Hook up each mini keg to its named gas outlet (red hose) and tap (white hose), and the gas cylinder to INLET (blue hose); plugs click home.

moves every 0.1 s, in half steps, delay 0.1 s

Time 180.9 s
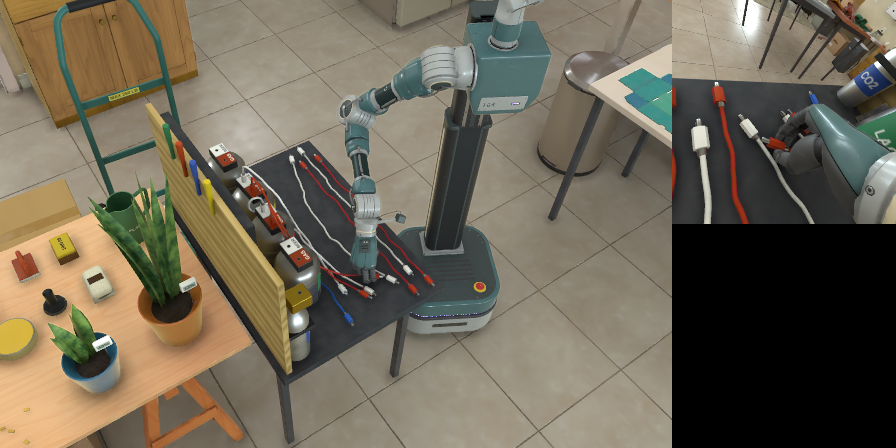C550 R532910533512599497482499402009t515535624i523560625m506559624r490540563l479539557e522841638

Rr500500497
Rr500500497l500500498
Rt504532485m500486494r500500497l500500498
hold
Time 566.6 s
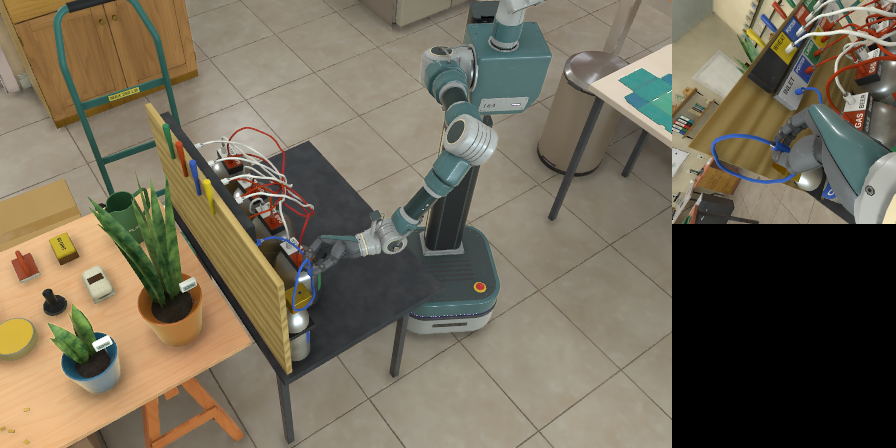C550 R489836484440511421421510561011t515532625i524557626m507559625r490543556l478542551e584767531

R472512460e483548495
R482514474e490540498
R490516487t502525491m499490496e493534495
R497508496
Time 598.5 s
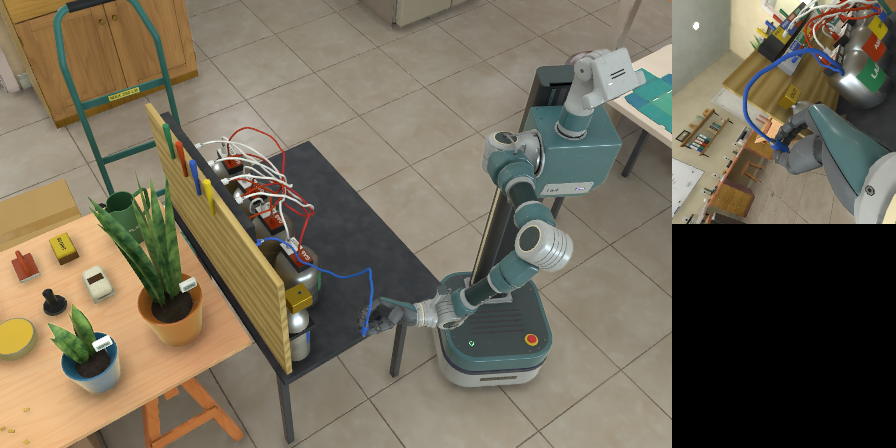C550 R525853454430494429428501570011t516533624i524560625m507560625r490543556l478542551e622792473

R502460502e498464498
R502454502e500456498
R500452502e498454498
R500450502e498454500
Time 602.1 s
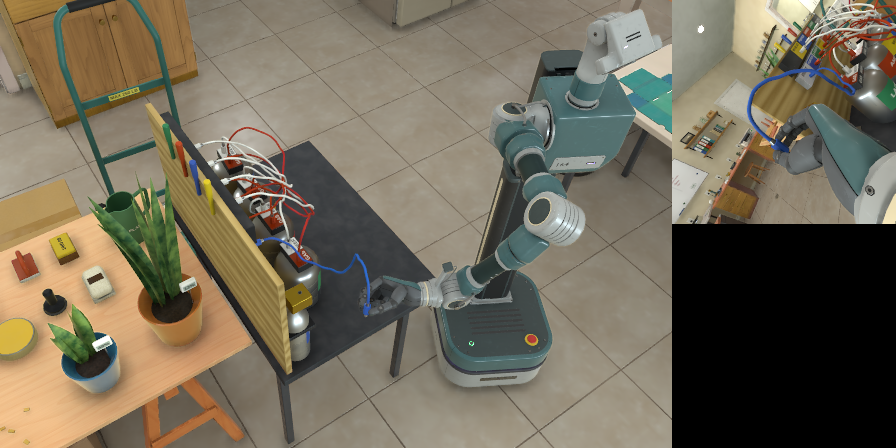C550 R525831454430495428428500570011t515533624i523560625m505559625r490543556l478542551e622770473

R504538578534488487500e488508498
R504538576534488487500e488514498
R505540574534488487500e490520498
R505538572534488487500e486526498
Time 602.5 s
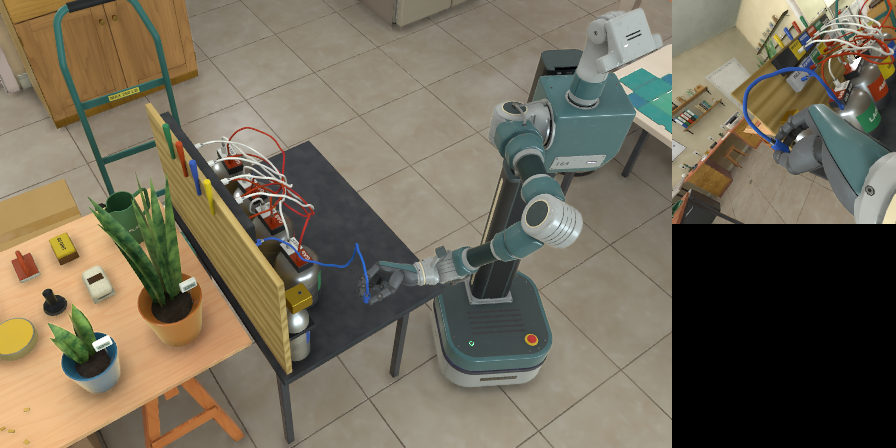C550 R526842471439522424421490561011t515533624i523559625m506559625r490543556l478542551e620773472

R503538574535490489500e479526497
R503538574533490489500e469528499
R503538572532488487500
R503538570534488487500e458524500
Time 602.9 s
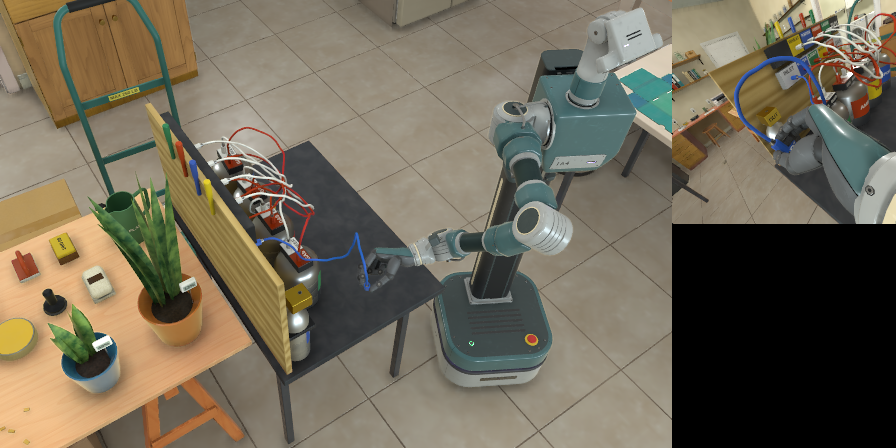C550 R526851486448545428415484551011t514533624i523559625m506559625r490543556l478542551e615779472

R505538570534488487500e458528502
R505540572534488487500e464538503
R505540572534488487500e467546507
R503538570534488487500e471546506
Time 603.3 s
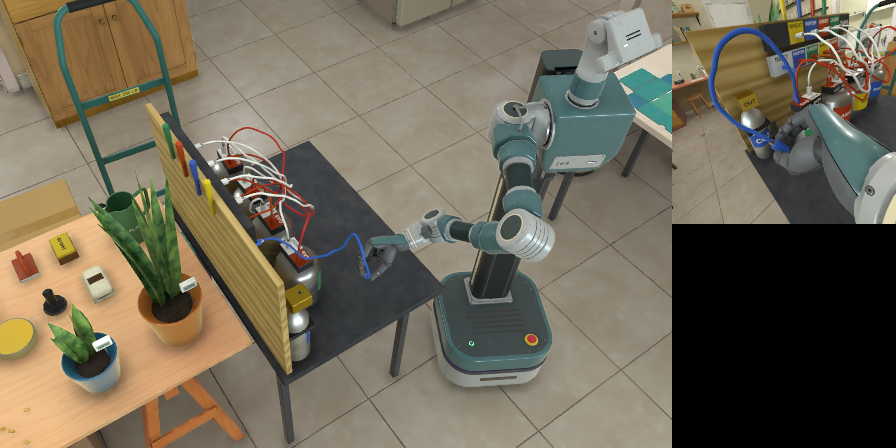C550 R527861501459567438410481539011t514533624i523559625m506560625r490543556l478542551e608786472

R502540568534488487500e471550510
R503540570535488489500e471550510
R505540570533488489500e472550512
R504540568532490487500
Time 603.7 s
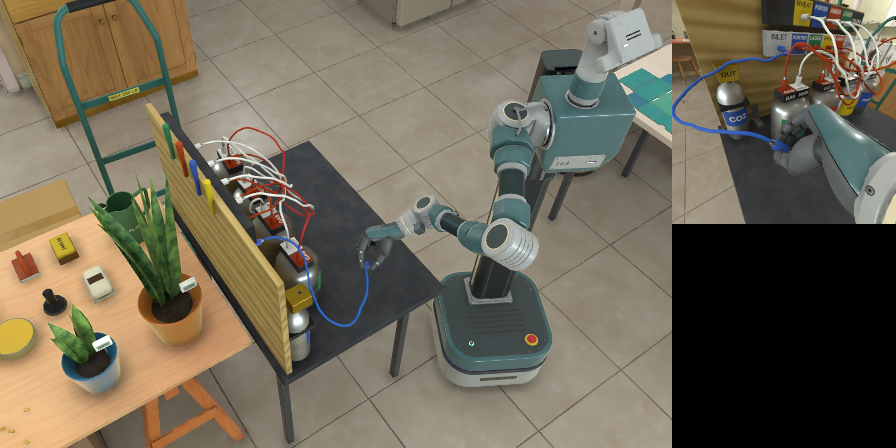C550 R528870516471584453405481526011t514533624i523559625m506560625r490543556l478542551e602797474

R502540568534490487500
R502540568534488487500e495564519
R502542568534488487500e495566523
R504544566534488487500e491556524
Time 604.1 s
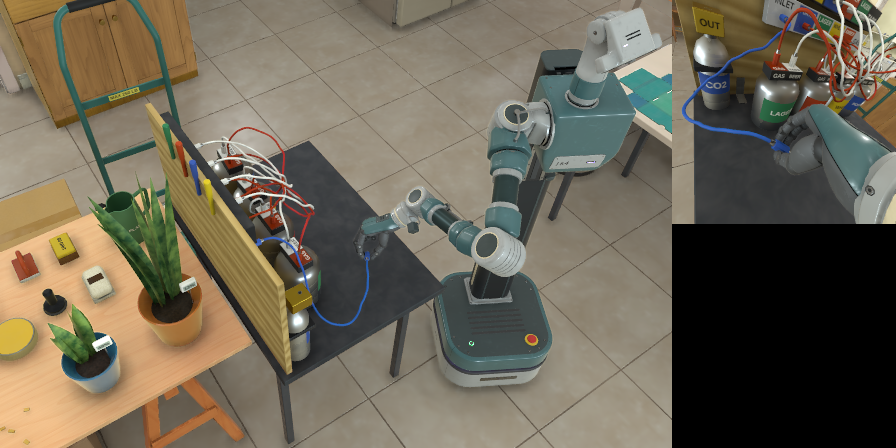C550 R529879531483595474402486513011t514533624i523559625m506560625r490543556l478542551e600809479

R504542566533488489500e490552526
R504542566533488489500e492552528
R504544566533488489500e494550527
R503546562532490487500
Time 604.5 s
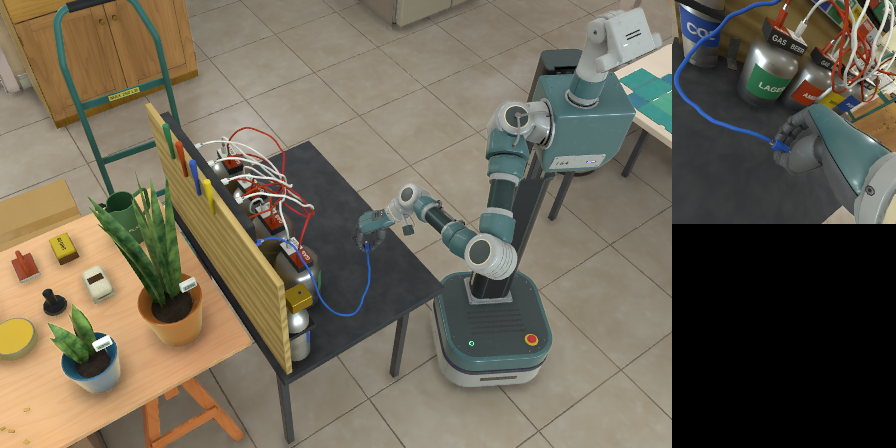C550 R530888544491599493400492503011t514533624i523559625m506560625r490543556l478542551e598818483

R504550554529492490500
R503556544523492492500
R505560530515494494500
R503558518508496497500e501532522
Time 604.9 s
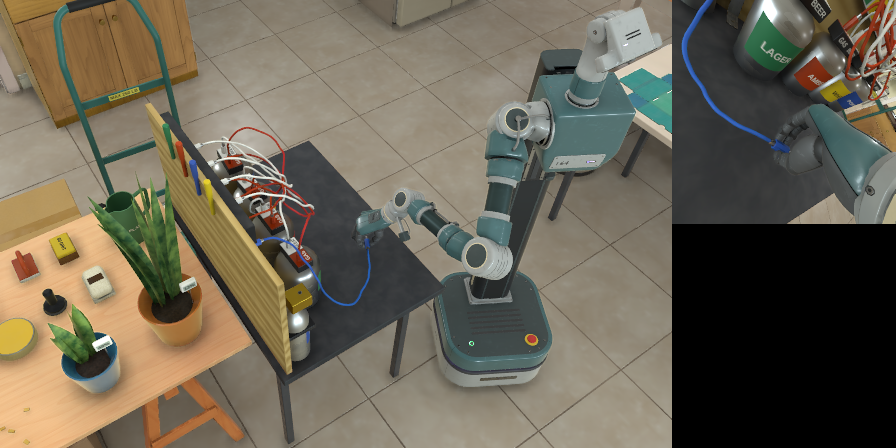C550 R530901556499599513400500495011t514533624i523559625m506560625r490543556l478542551e599830490

R501552508504498499500e500522516
R501542504t503520493i499491496m500491496
R502526502
R502512502
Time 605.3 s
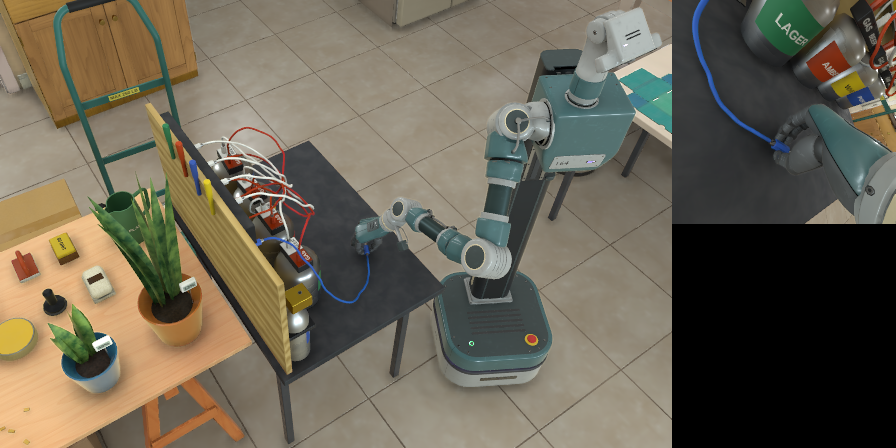C550 R530910557499599515400500494011t515533624i524559625m506560625r490543556l478542551e600834493

hold
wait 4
R500500500
hold
hold
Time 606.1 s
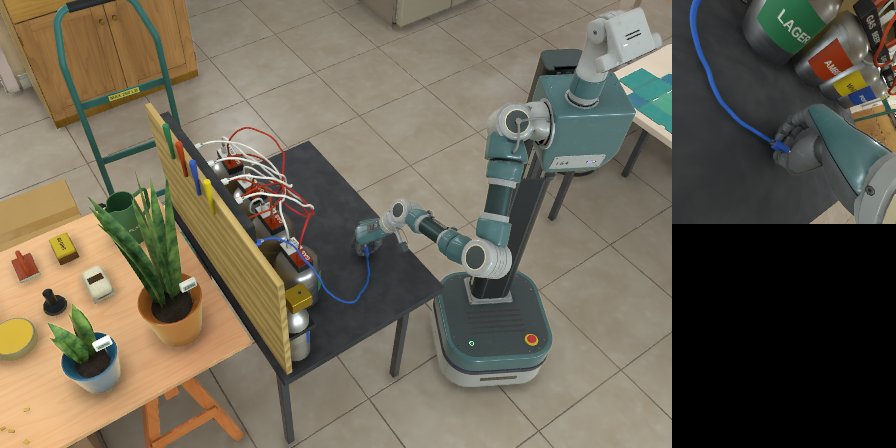C550 R530910556499599515400500494011t515533624i524559625m506560625r490543556l478542551e600834493

hold
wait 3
R500466484486506504500
R497432464473512510500e481458470
R495414456467514511500e476446465
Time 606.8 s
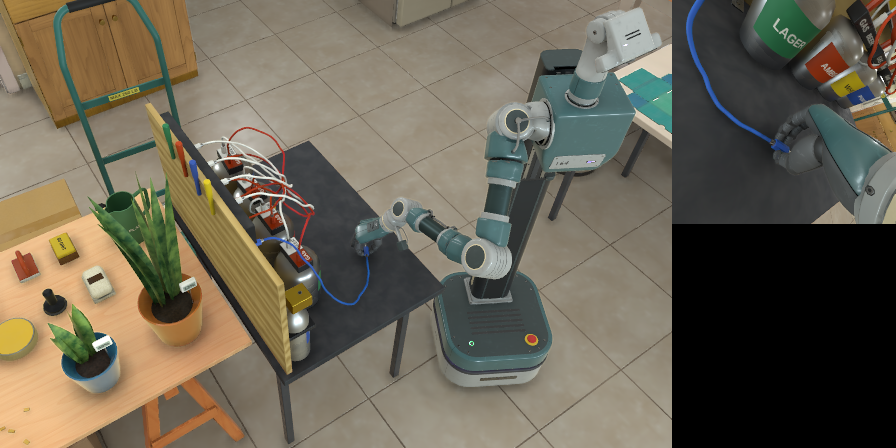C550 R530904552496600506400496499011t515533624i524559625m506560625r490543556l478542551e599830490

R495416456467514511500e494458473
R495418456465512511500e507468479
R495420456465512511500
R494422458467514511500
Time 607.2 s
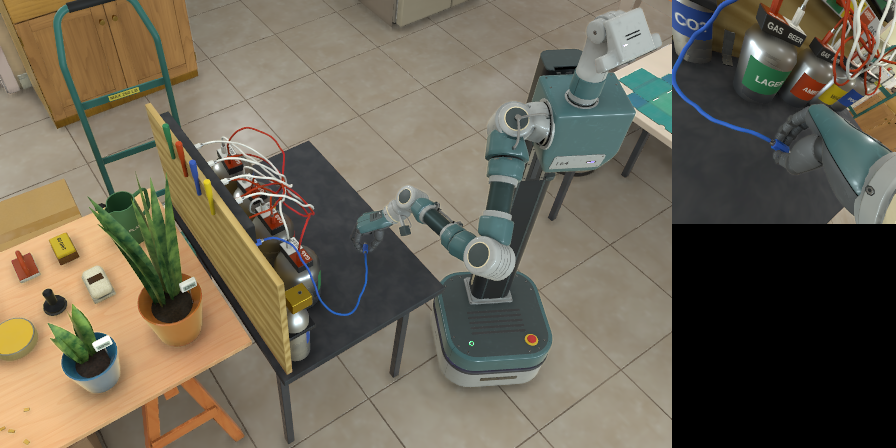C550 R528886542488598483401490510011t515533624i524559625m506560625r490543556l478542551e599821484

R490424459467514511500
R487428457466514513500e486444476
R485434458466514513500e483440478
R484438460467514511500
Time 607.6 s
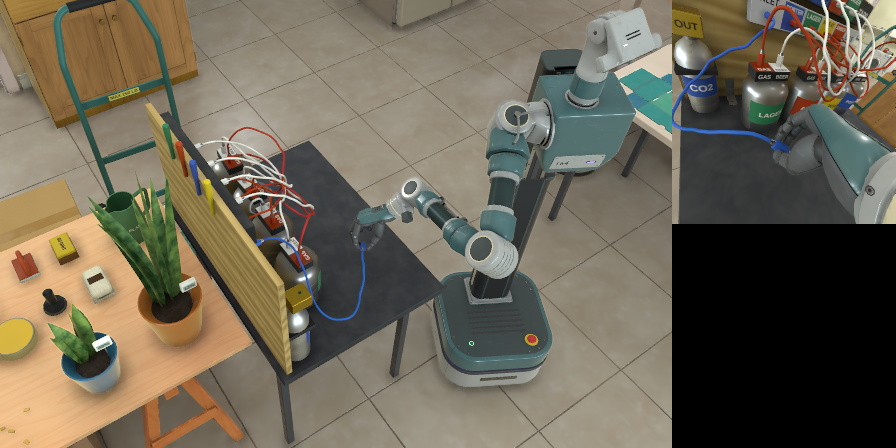C550 R525871531477590462404485523011t515533624i524559625m506560625r490543556l478542551e597809479

R482440460467512511500
R482442458467512511500
R480444459466512513500e492442485
R480446459466514513500
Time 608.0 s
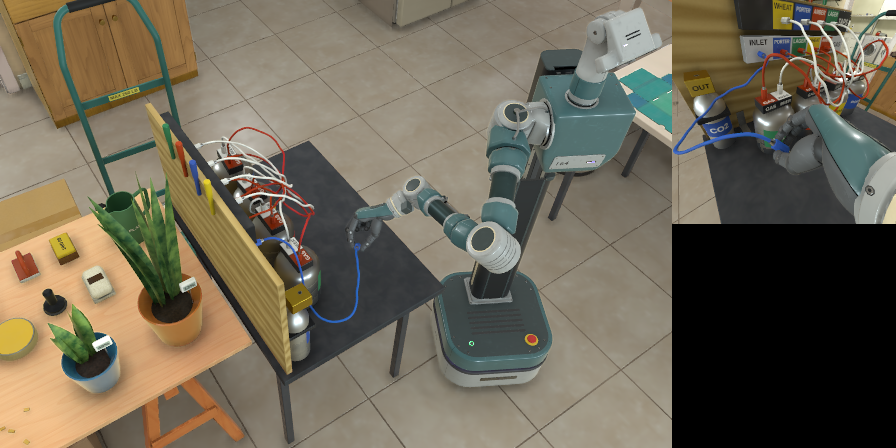C550 R520859522466576445408484536011t515533624i524559625m506560625r490543556l478542551e595798476

R478448459467514511500
R474454460467514511500
R470458460465514511500
R468464460465514511500e492458499
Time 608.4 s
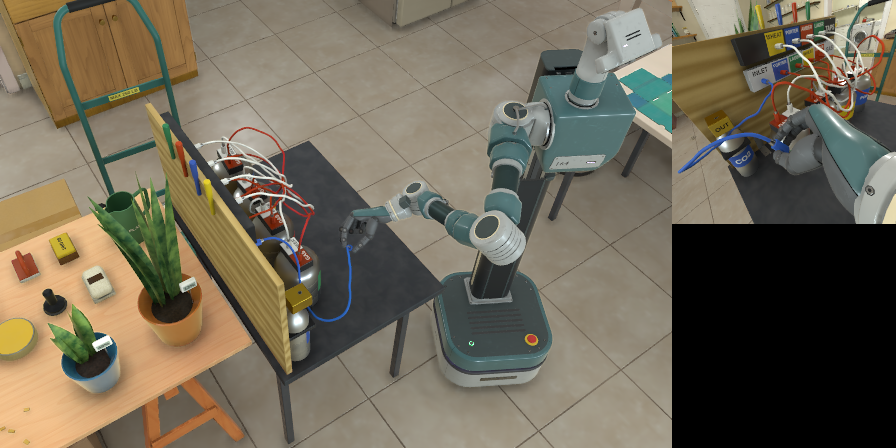C550 R514848512454558433413488549011t515533624i524559625m506560625r490543556l478542551e595787474

R466468461468512513500e492464499
R464472461468514513500e494472501
R459474460467514511500e490472502
R455478456467514511500e486480504
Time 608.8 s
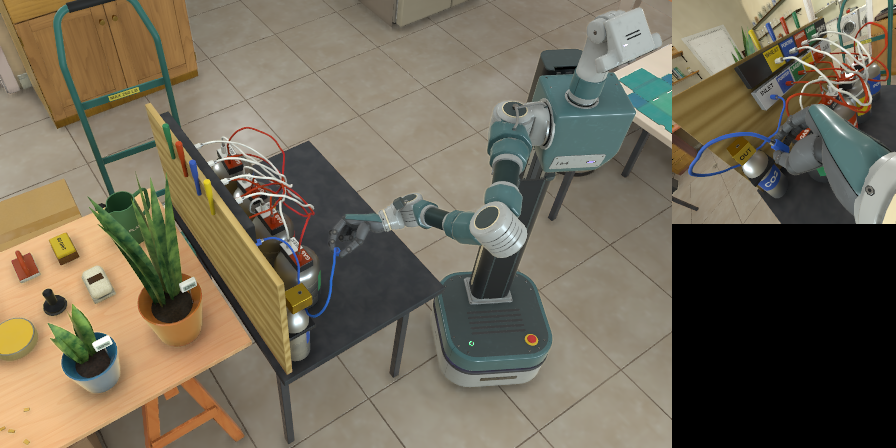C550 R505842503443537427420493559011t515533624i524559625m506560625r490543556l478542551e594780474

R449486455468514513500e483492505
R438496451468514513500e477506506
R434504453469512511500e469514509
R457504470481508507500
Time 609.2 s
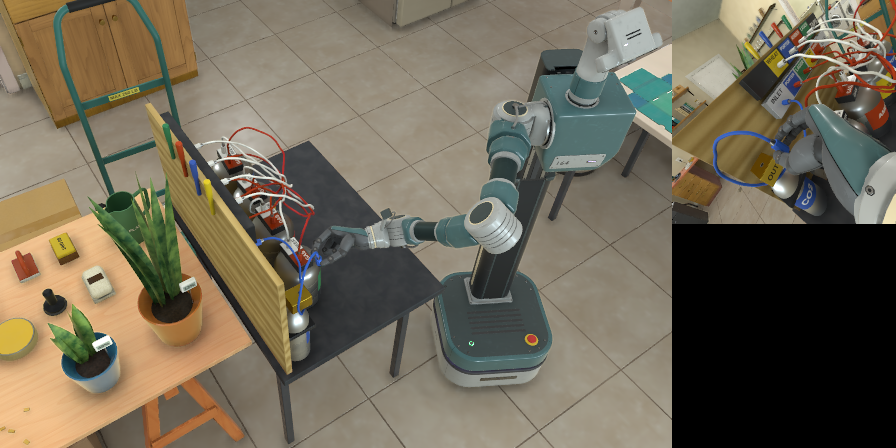C550 R494840493435517426425500566011t515533624i524559625m506560625r490543556l478542551e591779475

hold
R504496501498500500500
hold
hold
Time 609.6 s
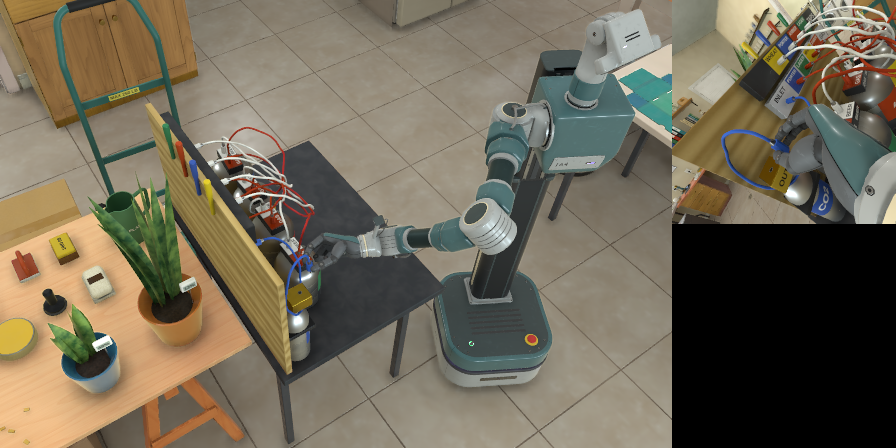C550 R490840491433512427427503568011t515533624i524559625m506560625r490543556l478542551e589780476

hold
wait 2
R501498504
hold
hold
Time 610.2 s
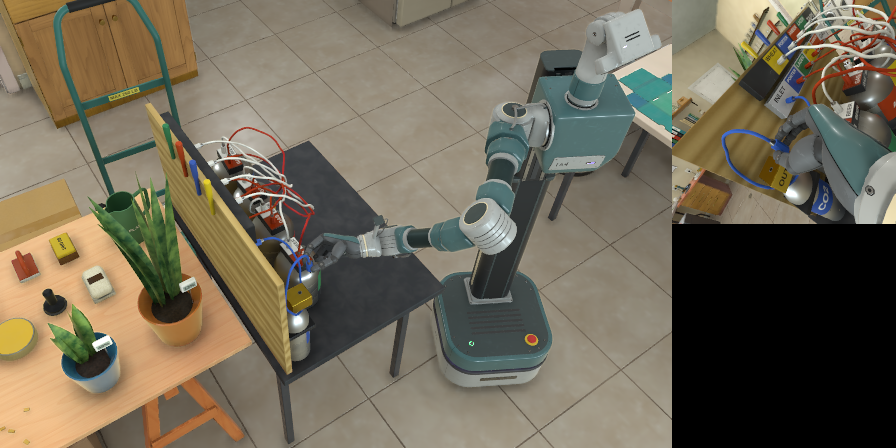C550 R490840491433512427427503568011t515533624i524559625m506560625r490543556l478542551e589780476

hold
Rt503521493
hold
hold
R492498477
